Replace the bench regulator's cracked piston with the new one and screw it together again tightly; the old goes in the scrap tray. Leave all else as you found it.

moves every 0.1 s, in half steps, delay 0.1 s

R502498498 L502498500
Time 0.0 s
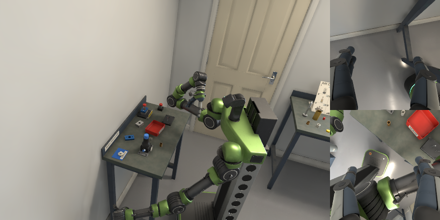C535 R568734595476595480459509591126t500425646i512574647m488574647e541753656 L454883476472593524558497581126t500575645i512426647m488426647e543815466

R502496498 L502496500
R502488498e496494496 L502488500e496486500
R504478500e498482496 L502476500e496474500
R504466500e498470496 L500464498e496460500
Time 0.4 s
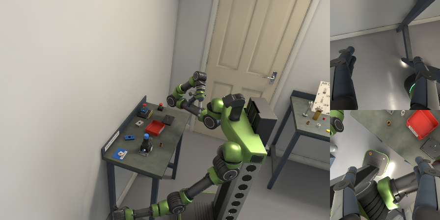C535 R568733595476595480459509591126t500425646i512574647m488574647e540753656 L454882476472593524558497581126t500575645i512426647m488426647e543815466

R504454500e496458496 L502452498e496454500
R502444498e494448496 L502442498e498450500
R502434498e494438496 L502434500e500448500
R502438498e496442496 L502438500e498446500
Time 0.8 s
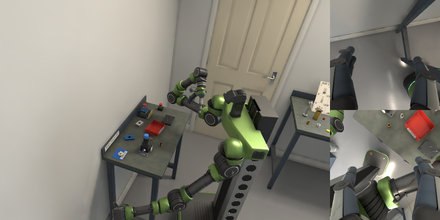C535 R568725595476595480459509591126t500425646i512574647m488574647e541745657 L454873476472593524558497581126t500575645i512426647m488426647e543809466

R504444500e496448496 L502444500e498444500
R502448500e496452496 L502446500e496444500
R502448500e496452496 L502446500e496444500
R502444498e496450496 L502444500e496444500
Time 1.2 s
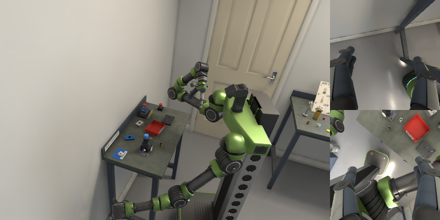C535 R568715595476595480459509591126t500425646i512574647m488574647e541735657 L454864476472593524558497581126t500575645i512426647m488426647e543800466

R504446498e496450496 L502446500e496444500
R504446498e496450496 L502446500e496444500
R504448500e496454496 L502448498e496444500
R502446500e496452494 L502446498e496444500
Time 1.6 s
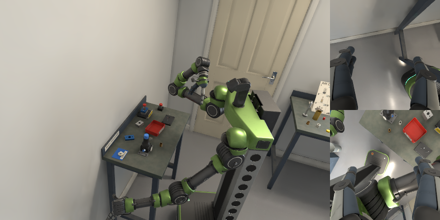C535 R568706595476595480459509591126t500425646i512574647m488574647e541726657 L454855476472593524558497581126t500575645i512426647m488426647e543791466

R502448500e494454494 L502448498e496444500
R502448498e494452494 L502446500e496444500
R502448498e494452494 L502446500e496444500
R504448498e496452494 L502446500e496444500
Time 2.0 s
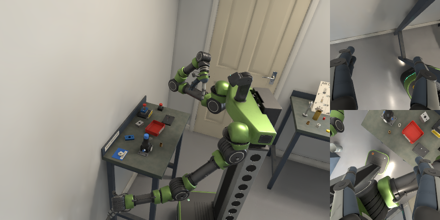C535 R568697595476595480459509591126t500425646i512574647m488574647e541717657 L454846476472593524558497581126t500575645i512426647m488426647e543782466

R504446498e496450496 L502444500e496444500
R504446500e496450496 L502444500e496444500
R502446500e496450496 L502446500e496444500
R502448500e496452494 L502448500e496444500
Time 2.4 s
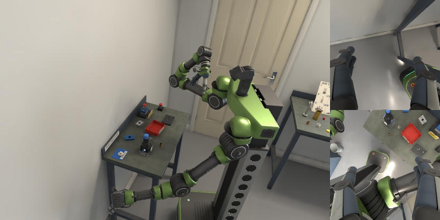C535 R568688595476595480459509591126t500425646i512574647m488574647e541708657 L454837476472593524558497581126t500575645i512426647m488426647e543773466

R502448498e494452494 L502448498e496444500
R502452498e494456494 L502450498e494442498
R504460498e496464494 L502458498e494440498
R504472498 L502470500e494454498
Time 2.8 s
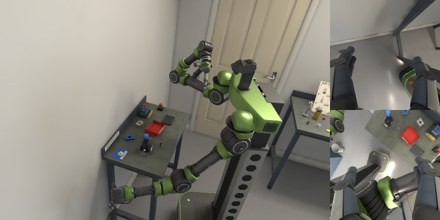C535 R568679595476595480459509591126t500425646i512574647m488574647e540700657 L454828476472593524558497581126t500575645i512426647m488426647e543764466

R504484500 L502484500
hold
hold
R502496498
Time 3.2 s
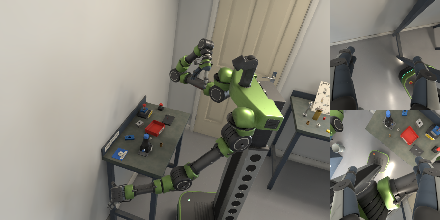C535 R568677595476595480459509591126t500425646i512574647m488574647e541697657 L454826476472593524558497581126t500575645i512426647m488426647e543759466

hold
hold
hold
L502496500
R504490500e496494496 L502490500e496488500
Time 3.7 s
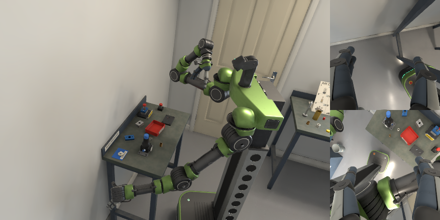C535 R568677595476595480459509591126t500425646i512574647m488574647e541696656 L454826476472593524558497581126t500575645i512426647m488426647e543759466

R504480500e496484496 L502478500e496476500
R504466498e496470494 L502466498e496462500
R504456498e494460494 L502454498e496452500
R504444498e494450494 L502444498e498448500
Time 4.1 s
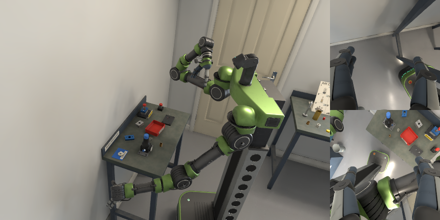C535 R568673595476595480459509591126t500425646i512574647m488574647e541693657 L454822476472593524558497581126t500575645i512426647m488426647e543756466

R502436498e494442494 L502436500e498448500
R502440500e494444494 L502438500e498448500
R502444500e494450494 L504444500e498448500
R502448500e496452494 L502446500e496446500
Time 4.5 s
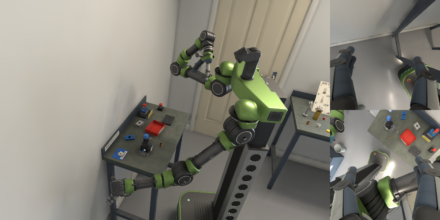C535 R568663595476595480459509591126t500425646i512574647m488574647e541684657 L454812476472593524558497581126t500575645i512426647m488426647e543748466

R504450498e496454494 L502450500e496444500
R504448498e496452494 L502448500e496444500
R504446498e494450494 L502446498e496444500
R504446498e494452494 L502446498e496446500
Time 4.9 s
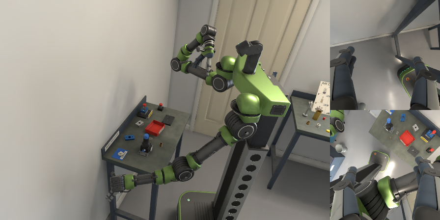C535 R568655595476595480459509591126t500425646i512574647m488574647e541675657 L454803476472593524558497581126t500575645i512426647m488426647e543739466

R504450498e494454494 L502448498e496446500
R502452498e494456494 L502450500e496446500
R502448500e494454494 L502448500e496446500
R502448500e496454494 L504448500e496446500
